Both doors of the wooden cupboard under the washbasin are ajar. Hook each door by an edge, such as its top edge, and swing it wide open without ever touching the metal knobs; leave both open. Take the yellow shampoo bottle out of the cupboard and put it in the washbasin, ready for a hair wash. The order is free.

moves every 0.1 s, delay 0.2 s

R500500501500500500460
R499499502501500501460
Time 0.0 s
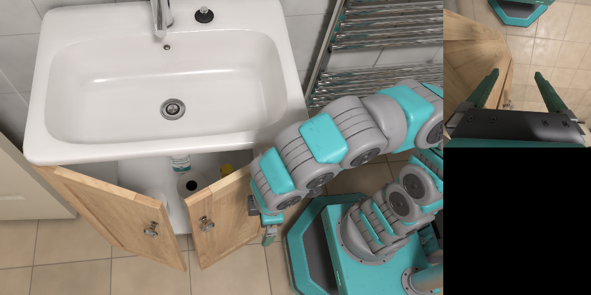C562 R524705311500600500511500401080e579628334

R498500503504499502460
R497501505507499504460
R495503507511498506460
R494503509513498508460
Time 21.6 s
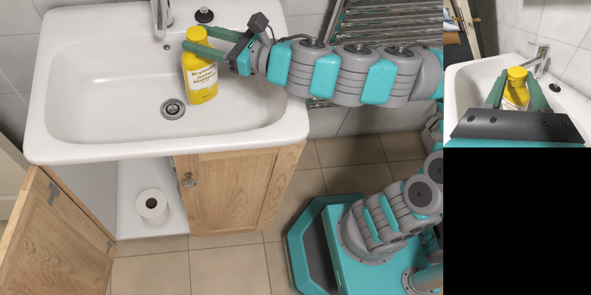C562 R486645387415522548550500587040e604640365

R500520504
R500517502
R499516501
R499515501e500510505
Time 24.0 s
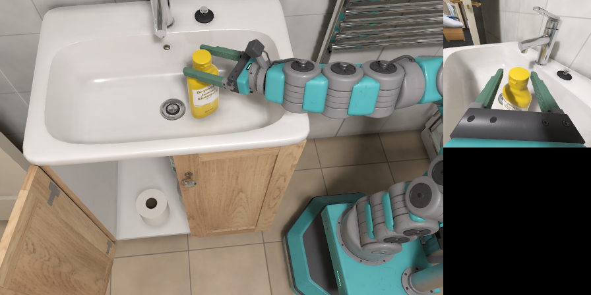C562 R485660388414523545547500588061e605647368

hold
R507496496
R515492492
R525487486e522499497
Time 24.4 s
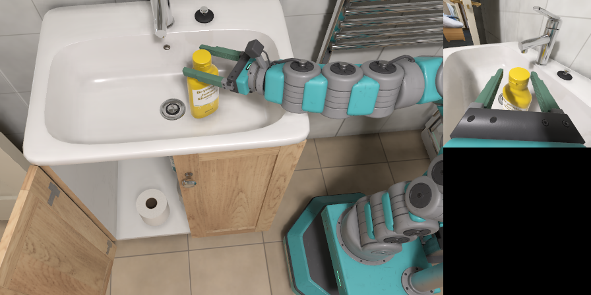C562 R485660388414523545547500588061e605647368

R533483481e527498496
R537481476499501498500e527494495
R534483471498501497500
R526490468497501495500e516479483
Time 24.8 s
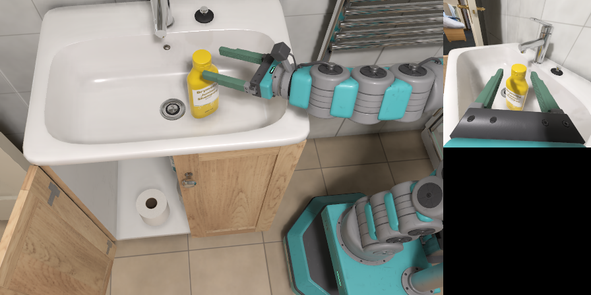C562 R500653379414524545547500589061e617646366

R516497466496502494500e510472469
R510500462495503493460e505470458
R506504455494503491460e497472453
R502508450494503490460e487478458
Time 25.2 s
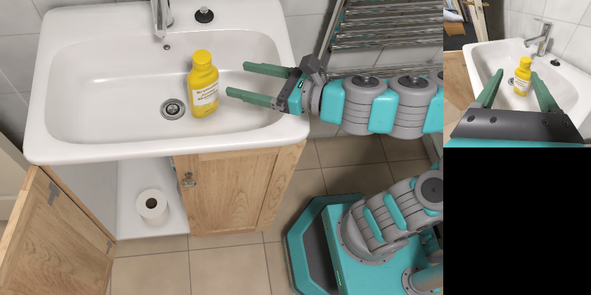C562 R508651366417532546548501588061e622639359

R499512449493504490460
R498517449492505490460
R495524452492507491460
R491530458493508493500
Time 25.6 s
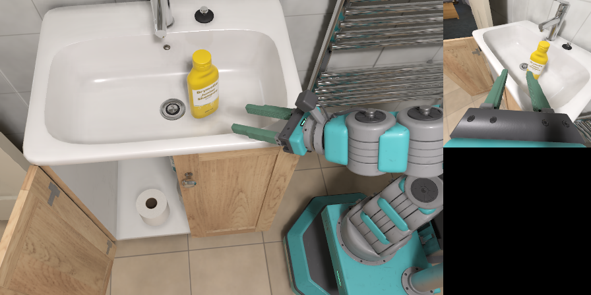C562 R510655344425548546553502585037e618628341

R487537465494510495500
R484540473494511497500
R482544480495511499500
R481546487496512500500
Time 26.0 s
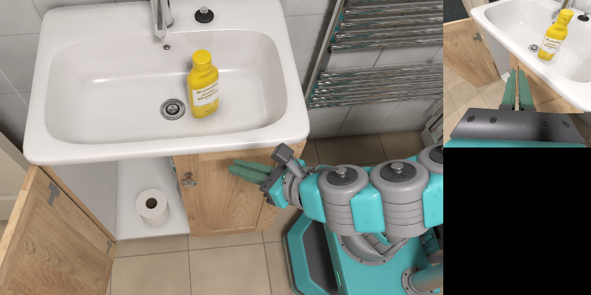C562 R506669326437559550564505576001e605626323

R480547492497512501500
R479547496498511503500
R480548498498511503500
R480548498498511503500
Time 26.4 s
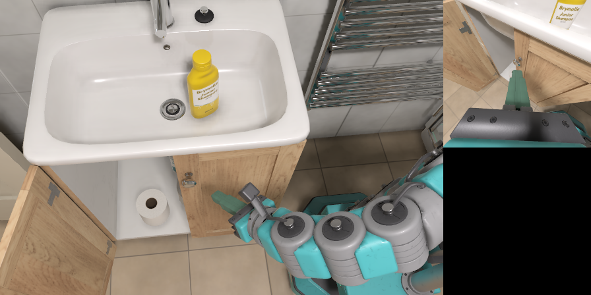C562 R497690320446561558577509563000e590630306

R479547497498511503500
R480547497498511503500
R480547497499511503500
R480547497499511503500
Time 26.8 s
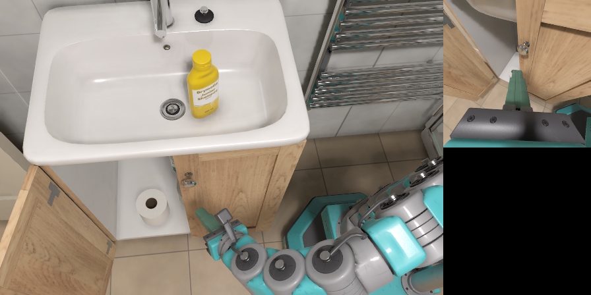C562 R487714319456560566588514545000e569643287

R480547498499512504500
R480547501499513503500
R481547505500514502500
R483544510501515501500
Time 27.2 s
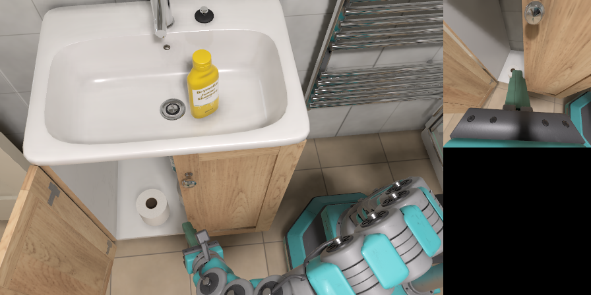C562 R479733317466559573594518530000e555654278

R487538517502516500500
R490532522503516499500
R493529526503516497500
R494525526502516496500
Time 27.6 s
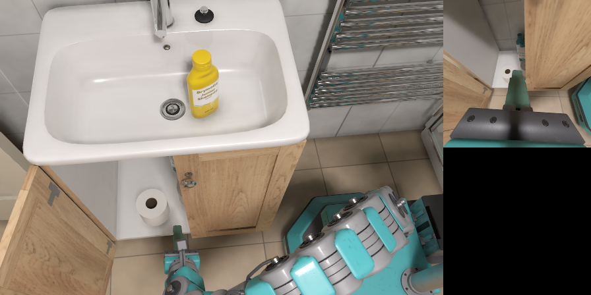C562 R472752322485557581598518506000e532671273

R496525527502517495500
R495525526502516495500
R494525525502516496500
R495525525502516495500
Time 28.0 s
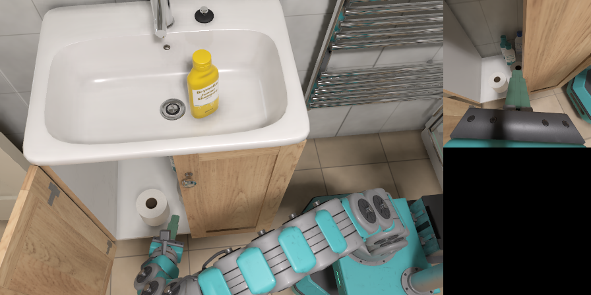C562 R468765335513554583597510478000e506689282

R496524524501515495500
R498522523500514496500
R502520523500511497500
R507519523501507498500
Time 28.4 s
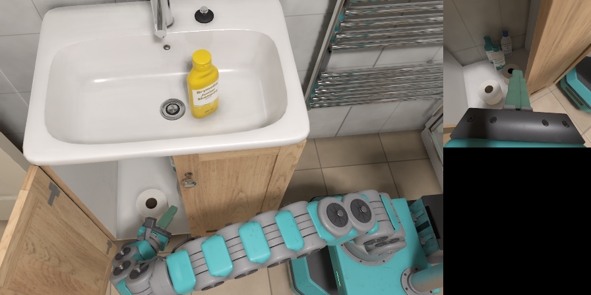C562 R466776345537551577589503455000e491706292

R512514522500503499500
R515513521500501500500
R515512519
R514512518
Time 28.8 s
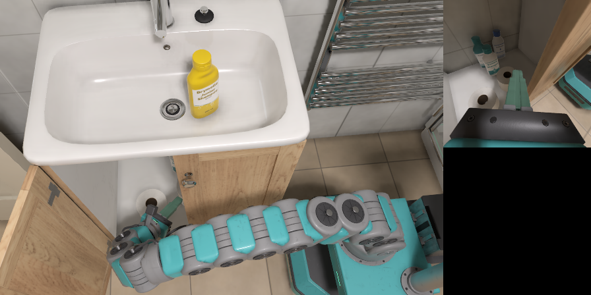C562 R470783354544550575586501449000e488711298

R512509516
R510507512
R506504506
hold
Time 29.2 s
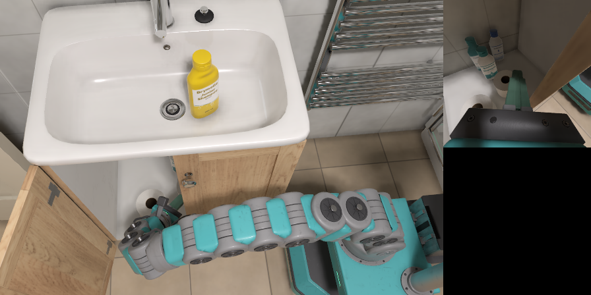C562 R476788362543550575586502449000e489710304

hold
hold
hold
hold
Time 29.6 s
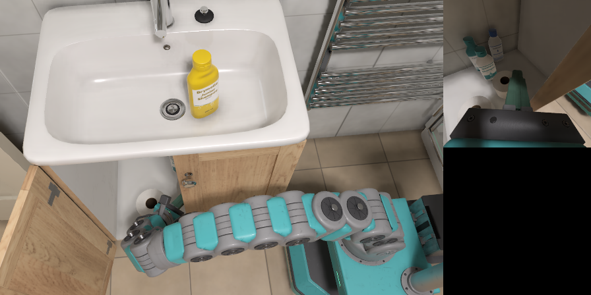C562 R477788362543550575586502449000e489710305

R501499501
hold
hold
R500499499
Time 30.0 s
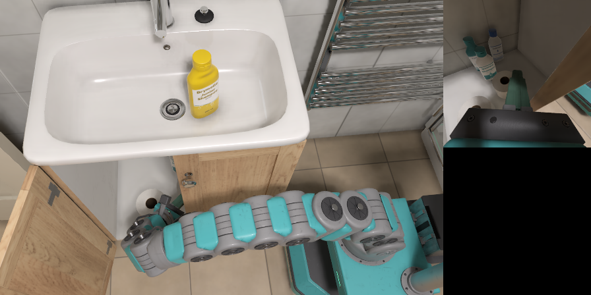C562 R477788363543550575586502449000e489710305

R500499494
R501499489
R501499486
R501499484501499501500
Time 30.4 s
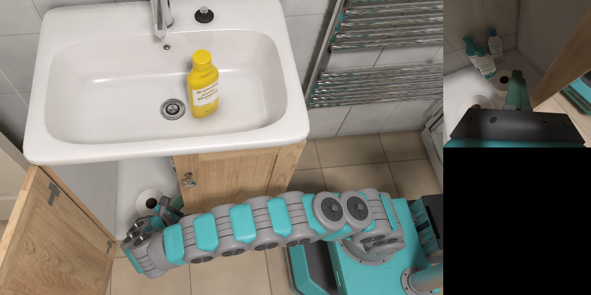C562 R477788361543550575586502449000e489710304

R501498479504497502500
R503497472506496504500
R505494462507494505500
R508489457507493505500
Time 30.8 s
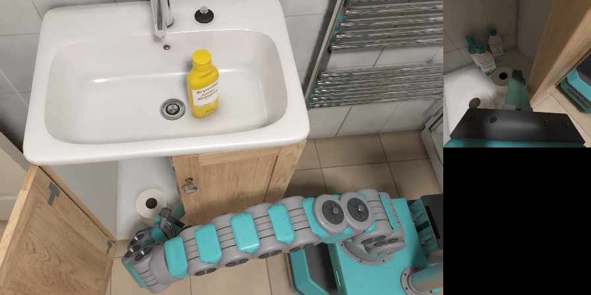C562 R477788353540548578587506452000e491710298

R511481457505493504500
R512474459502494503500
R511466463500495503500
R512461468500497502500
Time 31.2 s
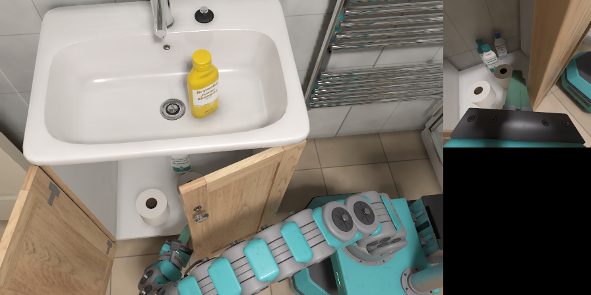C562 R481782334528543586591516462000e499707280

R513457471500497501500
R513456473500497500500
R514455476500497500500
R514453479499497500500
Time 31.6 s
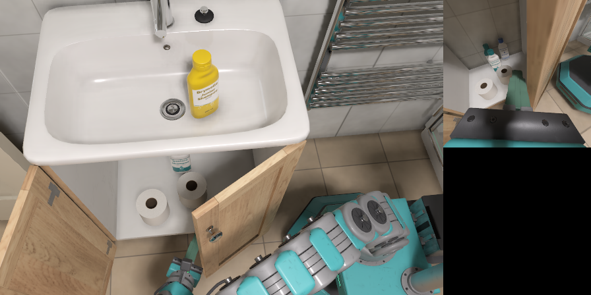C562 R487762318521544587593518469000e516690267

R514453480498496499500
R514453481497494499500
R513452484496492499500e533460500
R512451486494490499500e534457506
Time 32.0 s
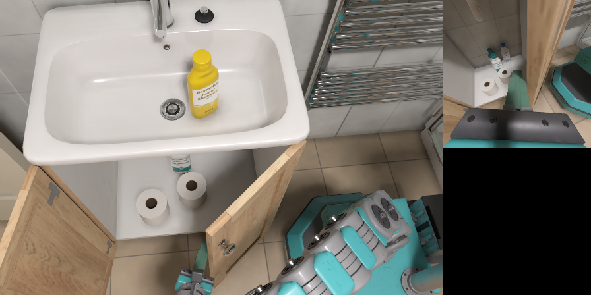C562 R492744310515547587595518474000e526678263

R512452487492489498500e538459509
R511451489491488498500e539459513
R510454490491487497500e536462517
R509456491491486496500
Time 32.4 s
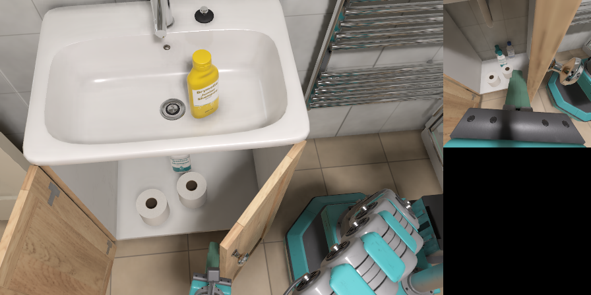C562 R498723304502556583598514488000e543659265

R509460492490486496500
R509463494490486496500
R509466493491486496500
R510469492492486496500
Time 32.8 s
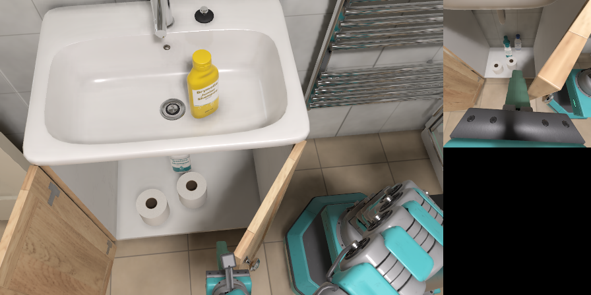C562 R502705300489568572599508508000e559643275

R513474492492486495500
R516477491492485495500
R520483490493485496500
R522490491494485496500
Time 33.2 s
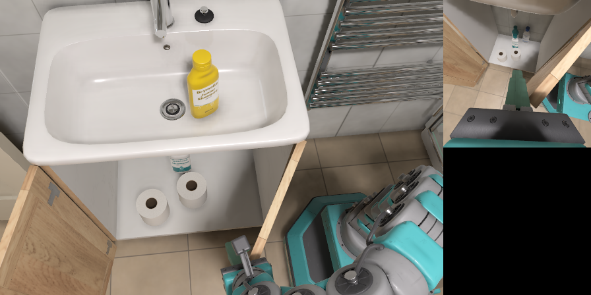C562 R507692296479578559596504529000e571632285

R522494492494484496500
R522497492494484496500
R522497493495484496500
R521498494495484495500
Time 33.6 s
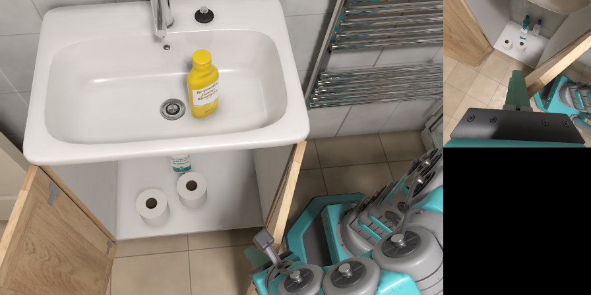C562 R516688291471584546586502552000e582626295

R520499495495484495500
R519498498496485496500
R519499499497486496500
R519499500497486496500
